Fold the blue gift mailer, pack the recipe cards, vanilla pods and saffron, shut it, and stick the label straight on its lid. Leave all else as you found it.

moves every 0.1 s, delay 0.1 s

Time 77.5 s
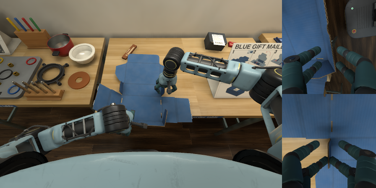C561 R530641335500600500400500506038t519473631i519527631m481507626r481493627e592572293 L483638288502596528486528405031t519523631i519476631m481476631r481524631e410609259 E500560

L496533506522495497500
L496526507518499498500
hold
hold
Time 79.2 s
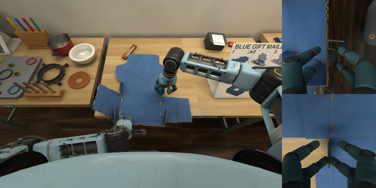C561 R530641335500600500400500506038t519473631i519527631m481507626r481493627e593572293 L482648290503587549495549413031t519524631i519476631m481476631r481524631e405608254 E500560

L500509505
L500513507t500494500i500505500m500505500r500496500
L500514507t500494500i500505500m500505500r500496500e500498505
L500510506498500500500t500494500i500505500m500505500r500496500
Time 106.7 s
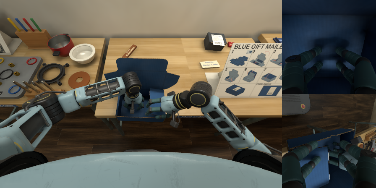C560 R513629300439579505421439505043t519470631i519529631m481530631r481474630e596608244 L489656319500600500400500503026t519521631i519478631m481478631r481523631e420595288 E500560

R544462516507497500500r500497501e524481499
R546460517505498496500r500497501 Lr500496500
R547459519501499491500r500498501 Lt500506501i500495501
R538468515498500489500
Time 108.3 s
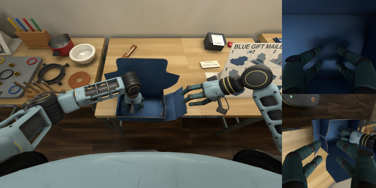C560 R551616308438578509422438496028t519477631i519522631m481522631r481478631e609597237 L489656319500600501400500503029t519523631i519478631m481478631r481523631e420595288 E500560

R552532506504500508500t500512497i500483494m500483494r500517494
R541542505503500505500t500495502i500508503m500508503r500492503 Lr500490499
R525553504501500501500 Lt500501501i500498501
R511560502500500498500 Lm500498501r500490498
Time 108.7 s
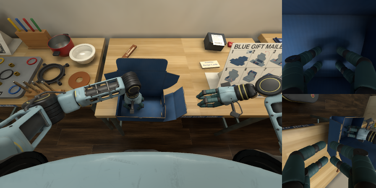C560 R568628310430571512428431493017t519482630i519515630m481515630r481485629e606598228 L489656319500600501400500503029t519522631i519478631m481477631r481522632e420595288 E500560

R502564501500501496500t500497501 Li500499501
R498561501500501496500
R498544500 Lt500500501m500498501r500502500
Lt500499501r500506501
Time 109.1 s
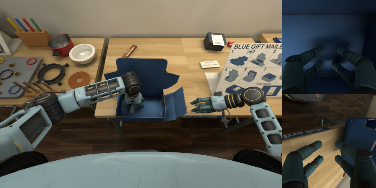C560 R568645310432572513427432493026t519479631i519520631m481521631r481479631e603601227 L489656319500600500400500503028t519523631i519479631m481479631r481513630e420595288 E500560

R499509501 Lr500507501
R499503501 Lt500498501r500505501
Lm500498501
Lt500497501i500499501
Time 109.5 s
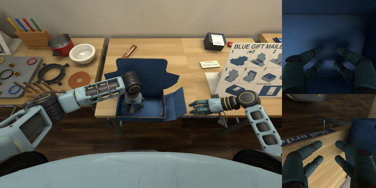C560 R568649310433573513426433493026t519479631i519521631m481521631r481479631e602602227 L489656319500600500400500504028t519523632i519478631m481478631r481520631e420595288 E500560

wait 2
R499501503 Lt499497500m500499501
Lt499496500
hold
R499500502
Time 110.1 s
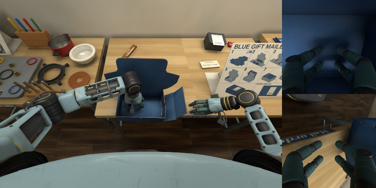C560 R568649310433573513426433493026t519479631i519521631m481521631r481479631e602602228 L489656319500600500400500503028t519523632i519478631m481478631r481520631e420595288 E500560

R499500502 Lt500495500i500500501
Lm500500501r500501500
hold
R488502501500500499500 Lt499494499
R469505501500500497500
R451501502500500499500 Li500501500
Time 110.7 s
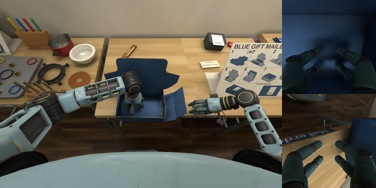C560 R567649310433574513425434493026t519479631i519521631m481521631r481479631e602602228 L489656319500600500400500503028t519523632i519478631m481478631r481521631e420595288 E500560

R442491502499499503500
R442478503498499507500 Lr500499500
R445466502497499508500
R448464503496499506500e489511515
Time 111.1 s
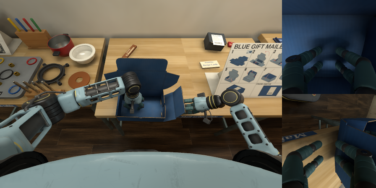C560 R547645311431571511428431494026t519479631i519521631m481521631r481479631e598606230 L489656319501600500400501504025t518520631i519479631m481479631r481522631e420595288 E500560

R449469502496500503500 Lt500496499
R455483502497500500500 Lt501497499
R465499501498500498500 Lt501497500
R477512501499500496500i500502500 Lm500499501r500498501
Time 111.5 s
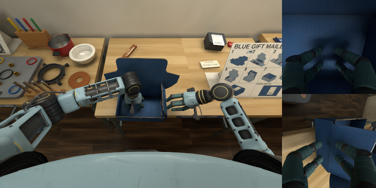C560 R534637311430571509429430496025t519479631i519520631m481521631r481479631e595608234 L489656319501600501400501504022t518518630i519479631m481479631r481522631e420595288 E500560

R487518501500500494500 Lt500500501
R492518501500501489500i500503501 Lt500501501r500497501
R494514500502502484500i500503501 Lt500502501i500499501
R494510501503503479500 Lt500503501
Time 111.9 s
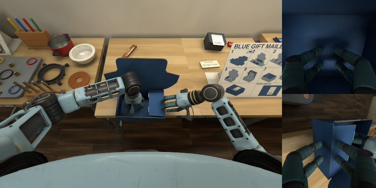C560 R530642311437577509422437496027t519479631i519522631m481521631r481479631e593609237 L489656319500600501400500503022t519517631i519479631m481479631r481522631e420595288 E500560

R494509500504503476500
R494509500505503475500i500499501 Lt500504501r500496501
R495510500506504475500i500497501 Lt500505501
R496510500507504475500i500495500 Lt500506501
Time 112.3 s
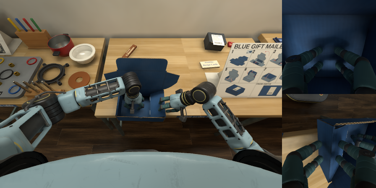C560 R528644311459590515409459497032t519479631i519527632m481522631r481479631e593610241 L490656319500600501400500503023t519518631i519479631m481479631r481522631e420595288 E500560

R496510499507505475500i500493500 Lt500506501
R497508499506504479500i500492499
Ri500491499m500498499 Lt500505501i500499501m500499500
R500504501502501493500 Lr500496500
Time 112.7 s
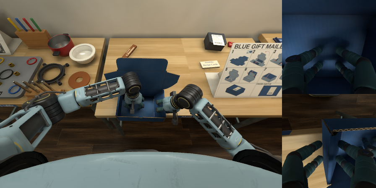C560 R528646311479595522402479499030t519479631i519524632m481522631r481479631e590611244 L490656319500600501400500503025t519520631i519479631m481479631r481522631e420595288 E500560

Ri500492499m500499500
hold
Ri500494498m500501500
hold
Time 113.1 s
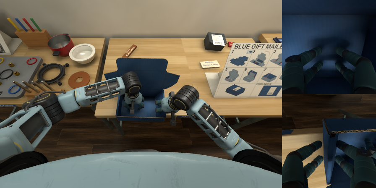C560 R528646310483596523402482499026t519479631i519521632m481521631r481479631e589612245 L490656319500600501400500503026t519521631i519479631m481479631r481521631e420595288 E500560

R502503501500500499500t500505500i500495499m500495500r500505500
R502505500503501496500i500498500m500496500 Lt500505502
R502509499507502493500t500505500i500499500m500496500r500505500
R502512498510503490500t500505500i500499500m500500501r500505500 Li500500502
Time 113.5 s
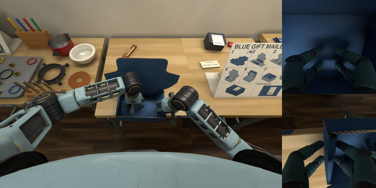C560 R528647310484596525401484499022t519483631i519521631m481518631r481483631e589612245 L490656319500600501400500503026t519521631i519479631m481479631r481521631e420595288 E500560

R502513497511503489500t500505500m500501500r500505500e497502488 Lr500496501
R502511498508502491500t500505500r500505500 Lm500500501
R503509499505501494500t500501500i500498499m500499499r500505500
Rt500505498i500488497m500488497r500508497 Lm500501500
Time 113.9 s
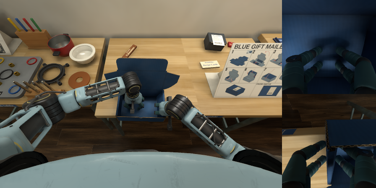C560 R528650310495593536400494501022t519487631i519525632m481521632r481487631e588612242 L490656319500600500400500503026t519521631i519479632m481478632r481521632e421595288 E500560

R503507501500501497500t500515493i500470488m500472488r500522488 Lr500495500
Rt500523487i500457477m500459477r500534477 Li500500501
Rt500525485i500455473m500458473r500537473
Ri500457475m500459474
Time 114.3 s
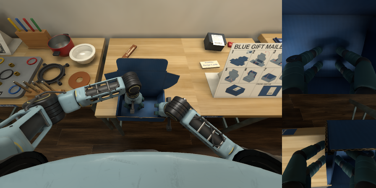C560 R528650310497593536400496502017t519489630i519522631m481518631r481489631e588613242 L490656319500600500400500503026t519521631i519479632m481479631r481521632e421595288 E500560

Ri500461478m500462477
R501504500t500520488i500473485m500469481
Lt499505501
Li500499500r500495499
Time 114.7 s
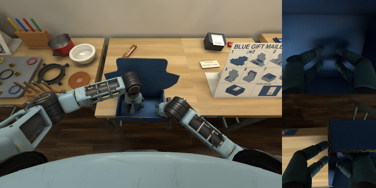C560 R529650310498593536400497502003t519493628i519512628m481512629r481493629e588613242 L489656319500600500400500503026t519521631i519479631m481479631r481522632e420595288 E500560

hold
Rt500515492i500479490m500474486r500526483
Rt500512494i500484493m500479490r500521487
Rt500509496i500488496m500483493r500518490 Lt500504501
Rt500507497i500491497m500486494r500515492 Lr500495499
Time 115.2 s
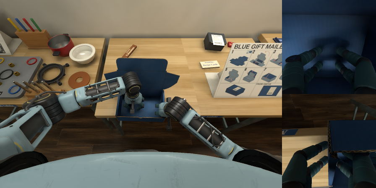C560 R529650310498593536400497502003t519493628i519512628m481512629r481493629e588613242 L489656319500600500400500503026t518521631i519479631m481479631r481521631e420595288 E500560

Rt500506498i500493498m500488495r500513493
Rt500505498i500494498m500489496r500512494 Li500499501
Ri500495498m500490496r500511494
Rt500504499i500496499r500510495 Lr500496500
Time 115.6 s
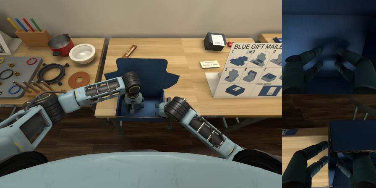C560 R529650310498593536400497502005t518492629i519513629m481513629r481493629e588613242 L489656319500600500400500503026t518522631i519480631m481479631r481519630e420595288 E500560

Rm500491497 Lr500498500
Ri500496499 Lm500499501r500499501
Rr500509496 Lt500503502i500498502r500500501
Rt500503498i500496499m500491497 Lt500502502r500501501
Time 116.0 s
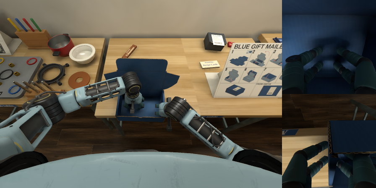C560 R529650310498593536400497502005t518493629i519514629m481513630r481493629e587613242 L489656319500600500400500503026t518522631i519480631m481479631r481517631e420595288 E500560

L498510499r500502501
Ri500497499 L499493497500500499500r500503501
Rt500503499m500492497 L501473496500500496500i500497501r500504501
L503453495500500491500
R500503500500500500500 L506440495501500486500t500499499i500500499r500502500e479486502
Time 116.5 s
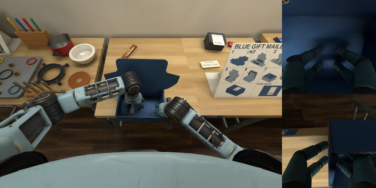C560 R529650309498593536400497502006t518492628i519514629m481513630r481493629e588612241 L490652318502600499400502503030t518524633i519478632m481479631r481520632e418593287 E500560

L514445496501500482500t500498499i500501499
L523455499502500480500t500498499
L533469503502500478500
L541479506503501477500
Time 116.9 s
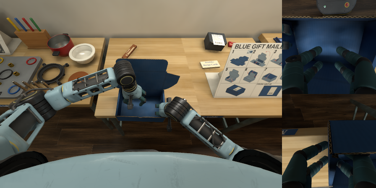C560 R529650309497593536400496502006t518492629i519514629m481514630r481493629e588612241 L495635317521598501402521503027t518522632i519478631m481479632r481521632e414591287 E500560

L545486508504501477500
L547490509505501476500
L547491508505500476500
L548493508505500477500
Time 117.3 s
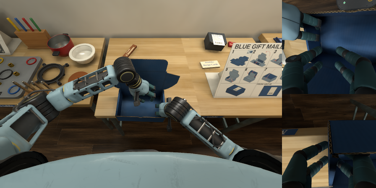C560 R529650309497593536400496502006t518492629i519514629m481514630r481493629e588612241 L508631319541591504409541505027t518522631i519478631m481478632r481521632e417593287 E500560

L551503508504500482500
L551513507503500487500
L539517505
L522516502502500496500
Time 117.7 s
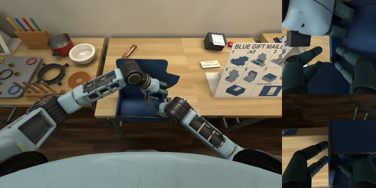C560 R529650309497593536400497502006t518492629i519514629m481514630r481493629e588612241 L526631322560580507420559507027t518522631i519478631m481478632r481521632e426598286 E500560

L508513501
Rm500491497 L501512499
L499511499
L500511499
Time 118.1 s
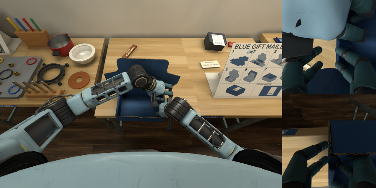C560 R529650309498593536400497502006t518492629i519514629m481513629r481492629e588612241 L530634323562578508421561508024t518519630i519478631m481478632r481521632e428599285 E500560

L501511499
Rm500493497 L501511499t500507503
L501510499t500510504
L500506499t501513504
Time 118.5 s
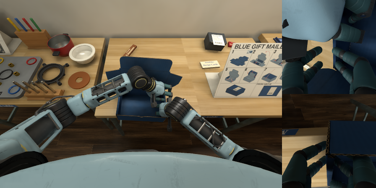C560 R529650309498593536400497502006t518492629i519514629m481512629r481491629e588612241 L530636323562578507421561508018t518512628i519478631m481478632r481521632e428600285 E500560

L499494499t501516505
L494481499t501518505
L478475496t501518504
Rm500491497 L459473493500499501500t500512502
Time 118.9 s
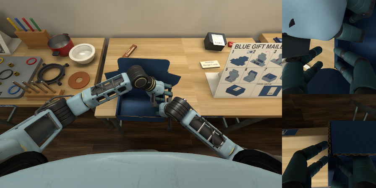C560 R529650309497593536400496502006t518492629i519514629m481514629r481493629e588612241 L529634323562578507421561508026t519520631i519478631m481478632r481521632e427599285 E500560

L443476489498497504500t500497499
L435481486496495508500t499491499
L433485483494492512500t499491498
L432487481492490516500
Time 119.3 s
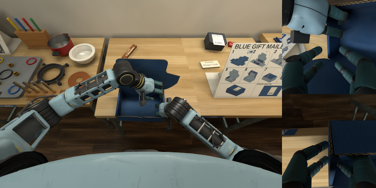C560 R529650309497593536400496502006t518493629i519515629m481514630r481493629e588612241 L515626320559580508419559505031t519526632i519478631m481478632r481521632e415597283 E500560

L432487479491489518500t500498499
L436488480491490518500
L453492485493493513500
Rm499491497 L473496491496496508500
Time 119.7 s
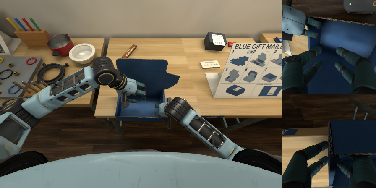C560 R529650309497593536400496502006t518493629i519515629m481514630r481493629e588612241 L493622314544589507411545491027t518521631i519478631m481478632r481521632e402591279 E500560

Rm499491497
Rr499508496
Rr499508496
Rr499508496
